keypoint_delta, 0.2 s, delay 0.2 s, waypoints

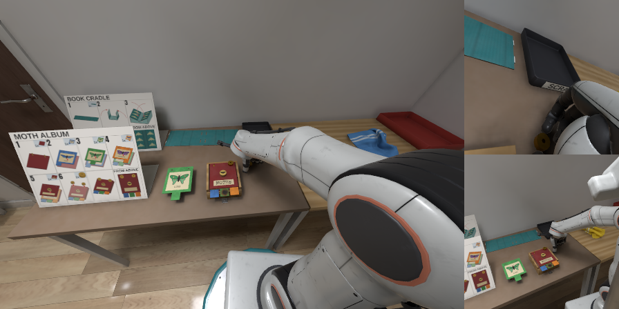R 92 596 522, 0 100 1, 49 -1 87, 18, tips 24 39 155, 24 94 156, 9 62 105, -14 57 94, -30 56 81. Base. Camera 594, 0 70 71, 100 0 0

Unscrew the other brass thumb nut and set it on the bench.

R500450500498500496502500504t499500500i500499501m500500500r500500500l500500502 B500500500
